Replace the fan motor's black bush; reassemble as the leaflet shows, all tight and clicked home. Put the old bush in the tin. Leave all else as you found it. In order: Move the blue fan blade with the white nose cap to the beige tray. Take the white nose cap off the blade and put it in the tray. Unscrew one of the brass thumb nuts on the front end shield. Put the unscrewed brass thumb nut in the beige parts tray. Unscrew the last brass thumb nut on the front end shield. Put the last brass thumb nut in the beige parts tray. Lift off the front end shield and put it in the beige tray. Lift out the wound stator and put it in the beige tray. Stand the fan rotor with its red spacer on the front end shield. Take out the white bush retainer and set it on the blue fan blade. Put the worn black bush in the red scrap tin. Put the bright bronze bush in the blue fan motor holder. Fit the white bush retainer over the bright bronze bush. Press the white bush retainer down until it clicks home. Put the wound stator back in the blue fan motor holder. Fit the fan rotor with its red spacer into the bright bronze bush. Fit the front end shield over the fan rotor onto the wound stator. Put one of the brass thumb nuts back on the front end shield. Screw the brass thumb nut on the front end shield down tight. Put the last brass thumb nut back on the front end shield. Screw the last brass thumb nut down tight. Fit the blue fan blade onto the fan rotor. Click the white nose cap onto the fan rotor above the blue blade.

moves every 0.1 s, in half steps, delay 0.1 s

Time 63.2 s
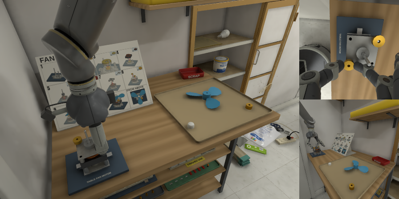C533 R460596344500600500455500589019t500477676i530609670m500520677r470603673e527461310

hold
R502500500500504500500t500511496i500499501m500485494
R502500500500512500500t500504499i500500501m500495499r500501499
R502498502500550500500t500499500m500501500
R502500502500588500500t500498500m500502500
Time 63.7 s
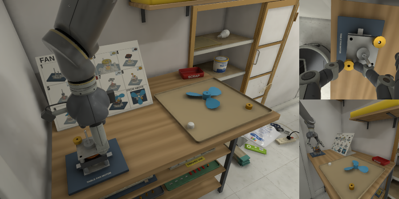C533 R460596344500600500462500593020t500476676i530608671m500520678r470599675e526462308

R500500500500604500500t500497500i500501499m500503500
R498500500500608500500r500501500
R500500500500606500500
R500500500502606500500r500503498
R500500500502606500500i500503498
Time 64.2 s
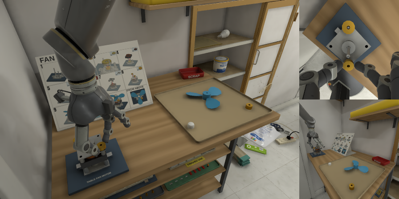C533 R461596344500600500558500582027t500473676i530603673m500523678r470601674e523465298

R500500498500598500500i500506496m500501500r500509494
R500500500500560500500i500513491r500515491e492514472
Rm500501500r500515490
R500500500500502500500i500518486m500501500r500514490
hold
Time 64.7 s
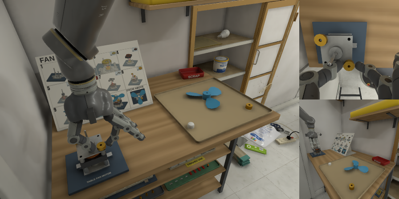C533 R460596344500600500593500537028t500473676i530612668m500524678r470617664e521468292

Ri500510492r500505496
Rt500505500i500508493m500496500r500506495
R502498498500498500500m500495500
Rt500505500
R500500498500496500500t500502499i500502498m500497499r500502498
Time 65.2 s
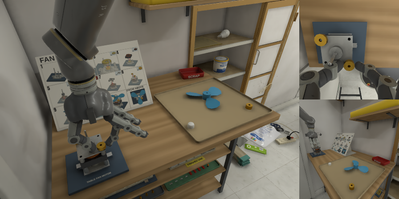C533 R461596344500600500593500537023t500476676i530622659m500522678r470623659e521468292

R500500498500488500500t500507497i500499501m500489496r500499501
R500500498500454500500t500512495i500495504m500481492r500495504
R500500500500414500500t500514494i500492506m500479491r500491507
R500498500500396500500t500514495i500491507m500478491r500491507
R500498500500394500500i500492506m500479492r500492506
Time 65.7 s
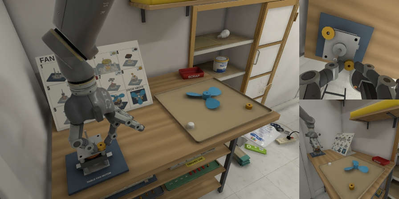C533 R461596344500600500566500575020t500477675i530616664m500521677r470617664e523465298

R502498500500394500500i500492505r500492505
R502498500500396500500i500492505r500492505
R502498500498396500500i500493504r500492505
R500498500498402500500i500492504r500492505
R500498500500440500500
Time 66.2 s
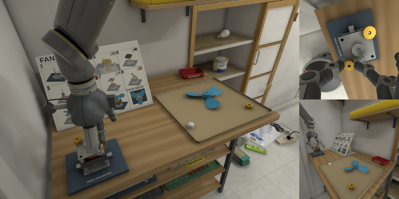C533 R460596343500600500471500596020t500478675i530605671m500521677r470605671e526461309

Ri500494503
Ri500494503
hold
hold
hold
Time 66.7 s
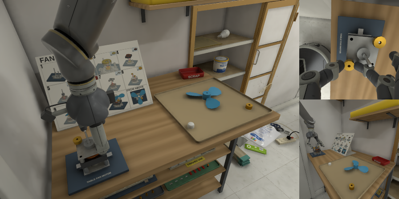C533 R460596343500600500455500590020t500477675i530597676m500520677r470600674e526461309

hold
R502498500
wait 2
Rt500507498m500489497
R502498500500508500500t500499500m500499500
R502498500500546500500t500498500m500501500
R502498500500588500500t500497500m500502500
R500498500500604500500
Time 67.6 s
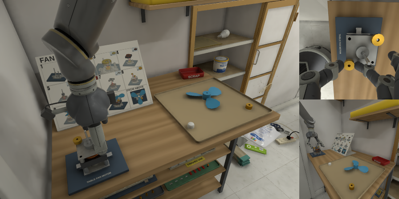C533 R461596344500600500479500598023t500475676i530595676m500522678r470600674e525462306

R500500500500606500500
R500502500500606500500i500502499r500502499
R500500500500606500500i500515492m500501500r500513492
R500500500500606500500i500516491
R500500500502598500500t500499500i500516490m500501500r500512492e489520458
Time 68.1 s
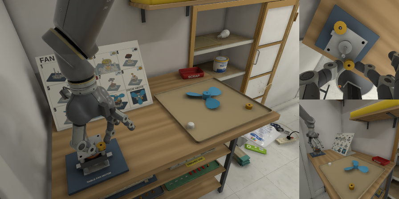C533 R461596344500600500573500568026t500474676i530603673m500523678r470606671e522466296

R500500500502560500500i500514490m500501500r500510492
R500500500i500511492r500510492
Ri500509493m500501500r500509493
Ri500506495r500506495
Rt500504500i500504496m500496500r500504496
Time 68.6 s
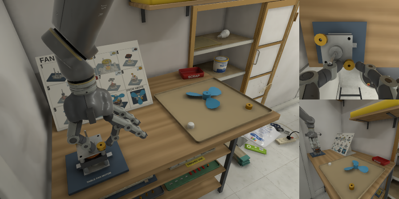C533 R461596344500600500593500537028t500473676i530621660m500525678r470622659e521468292

Rm500495500r500502498
R502500502500496500500t500504500m500495500
Rt500501500m500499499
R500500500500490500500t500505498i500498502m500491497r500497503
R500500500500452500500t500510496i500495504m500483493r500493506
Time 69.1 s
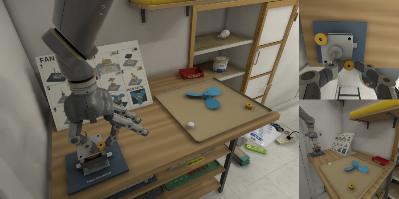C533 R461596344500600500592500538023t500476676i530624657m500522678r470625657e521467292

R502498502500414500500t500514495i500492506m500478492r500493506
R502498502500398500500i500492506r500492506
R500498500500394500500t500514495i500492506m500480492r500492506
R500498500498394500500i500492505r500492506
R500498500498394500500i500492505r500492505
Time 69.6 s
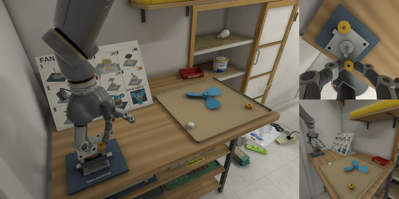C533 R461596344500600501531499595019t500477675i530614665m500520678r470614665e524463303

R502498500500396500500i500492505r500492505
R502500500500402500500i500494504r500492505
R502500500500440500500i500494504r500492505
Ri500494504r500492504
R502498500500498500500i500494504r500495503
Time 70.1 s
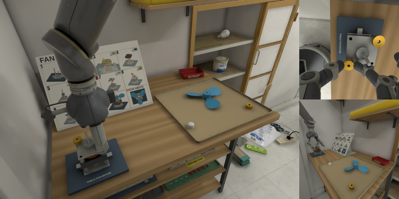C533 R461596344500600500454499589019t500477675i530604671m500520678r470602673e527461310

Ri500493504r500497501
Ri500493503r500497501
Rt500510496i500496502m500485494r500498501
R502500500500502500500t500504499i500502499m500495498r500501500
R502500500500512500500t500499500i500505498m500501500
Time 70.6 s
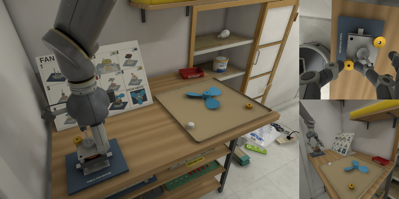C533 R461596344500600500454500589020t500477675i530596676m500520678r470597675e527461310

R502498502500548500500t500498500m500502500
R502500502498586500500t500497500m500502500
R498500500500604500500
R498500500500608500500e485514453
R500500498500606500500
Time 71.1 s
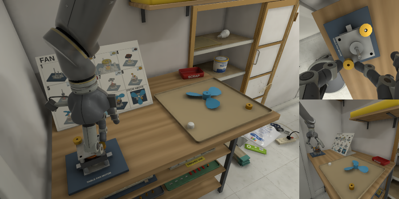C533 R461596344500600500519500598026t500473676i530600674m500523678r470599675e524463302

R500500500502606500500i500506497m500502500r500506496
R500500500502606500500i500509495r500510494
R500500500500598500500i500516490r500515491
R500500500500560500500i500514490r500516490
Ri500513490r500514490
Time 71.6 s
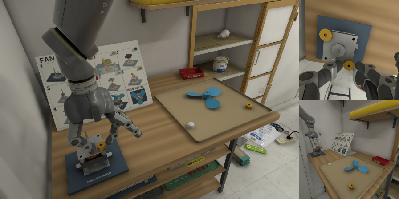C533 R461596344500600500592500540028t500473676i530612667m500524678r470610668e521468292

R502500500500502500500i500509493r500510492
Ri500507495r500507494
R500498500t500503500i500504496m500496500r500504496
R500498500t500504500r500503497
R500500500500498500500t500504500m500495500
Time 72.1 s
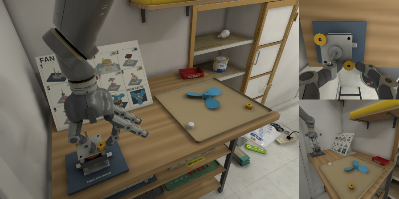C533 R461596344500600500593500537025t500474676i530622659m500523678r470622659e521468292

R502500500500496500500t500501500
R502500500500490500500t500504499i500504497m500493498r500502498
R502500500500454500500t500509497i500501500m500485494r500498501
R500500500500414500500t500514495i500496503m500479491r500494505
R500500500500396500500i500491507r500493506
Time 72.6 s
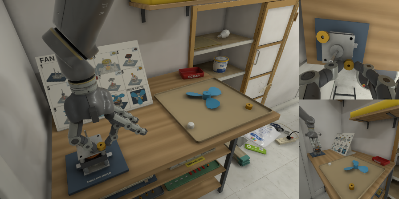C533 R461596344500600500580500560020t500476676i530621660m500520677r470618663e522466296

R502500500500394500500t500514495i500491507m500480492r500494504
R502500500500394500500i500495504r500495503
R502500500500396500500t500514495i500498501r500496503
R502500500498396500500i500498501r500493504
R502500500498402500500
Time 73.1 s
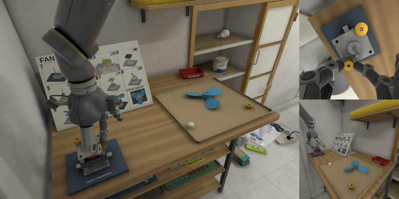C533 R461596344500600500491500600019t500477675i530609670m500519677r470610669e526462307

R502500500500440500500i500496503r500497502
R502500500500480500500i500495503r500496502
hold
Ri500501499r500497501
Rt500510496i500501499m500484494r500499500
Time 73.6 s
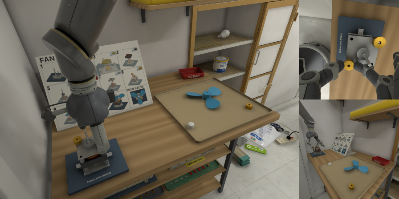C533 R461596344500600500454500589019t500477675i530603673m500519677r470601674e527461310

R502500500500502500500t500504499m500495499r500502499
R502500500500512500500t500499500i500499501m500501500
R502500500500548500500t500498500m500502500
R502500500500586500500t500497500m500502500
R500500500500604500500
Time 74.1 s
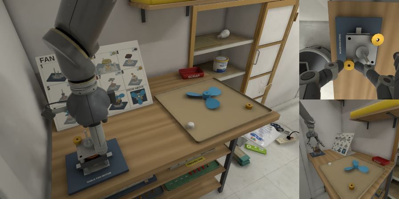C533 R461596344500600500479500598024t500475676i530605672m500522678r470603673e525462306

R500500500500608500500
R500500500500606500500i500502498m500501500r500503499
R500500500500606500500i500508494m500502500r500509495
R500500500502606500500r500508495
R500500500502598500500i500511492r500506495e489520456
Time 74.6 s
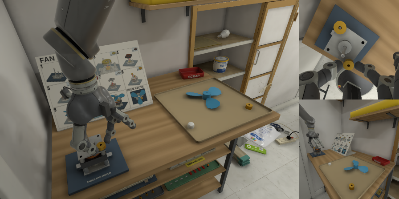C533 R461596344500600500573500568027t500473676i530608670m500523678r470609670e522466296

R500498500500560500500r500505496
R500500500i500508494r500510492
R500500502500502500500i500507494r500510493
Ri500507495
Ri500505496m500501500
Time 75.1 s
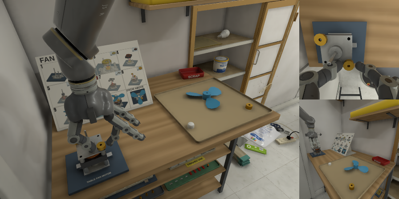C533 R461596344500600500593500536028t500473676i530620661m500524678r470615665e521468292

Rt500504500i500504497m500496500r500508493
R500500500500498500500
Rt500504500m500495500
R502500498500496500500t500499500m500499500
R502500500500488500500t500504498i500498501m500492497r500498501
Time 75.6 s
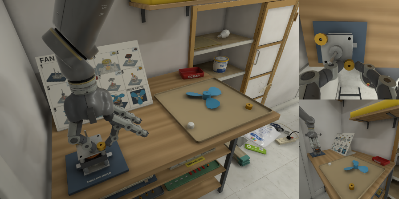C533 R461596344500600500593500537023t500476676i530625657m500522678r470624658e521468292

R500500500500454500500t500510497i500495505m500484494r500494505
R500500500500414500500t500514495i500492507m500479492r500493506
R500498500500396500500i500492506r500492506
R500498500500394500500t500514495i500492506m500480492r500492506
R500498500500394500500i500492506r500492506
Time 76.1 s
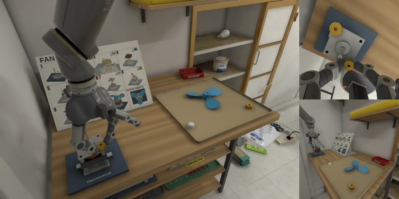C533 R461596344500600500549500587019t500477675i530616664m500520677r470616664e523464300

R500498500500396500500i500492505r500492505
R502498500498396500500i500492505m500480492r500492505
R502498500498402500500i500492505r500492505
R502500500500440500500i500492505r500492505
R500500500500482500500i500492504r500492505
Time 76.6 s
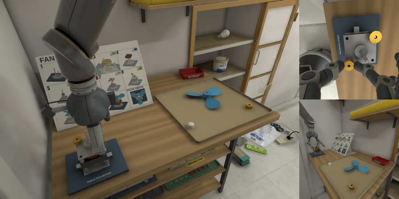C533 R461596344500600500458500591019t500477675i530605671m500520677r470605671e527461309

Ri500495502r500494503
hold
Rt500510496i500499501m500485494r500499500
Rt500503499i500500501m500495498r500502499
R500498498500510500500t500499500i500501500m500501500
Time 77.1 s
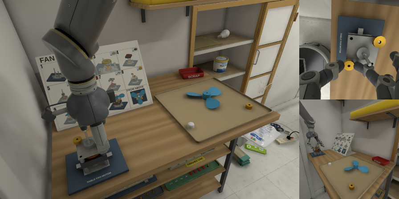C533 R461596344500600500455500589019t500477675i530599675m500520677r470598675e527461310

R500498500500548500500t500498500m500502500
R502500500500586500500t500497500m500502500
R502500500500604500500t500498500
R500500500500606500500
R500500500500606500500i500501499m500501500r500502499e487514455
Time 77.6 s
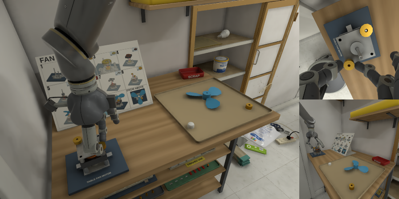C533 R461596344500600500520500598025t500474675i530600675m500523678r470600674e524463302

R500500500502606500500i500503498r500503498
R500500498502606500500i500508495r500508495
R500500500500598502500i500515490m500501500r500515490
R500500502500560502500t500499500i500516489r500516489
R502500500500520500500i500514490r500514490
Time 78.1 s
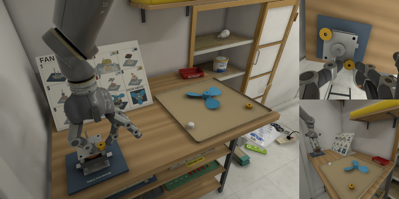C533 R461596344500600500592501540027t500474675i530609668m500524678r470610668e521467292

R502500500i500510493m500501500r500510493
Ri500507495r500507495
Ri500505496r500504496
R500500500r500502498
hold
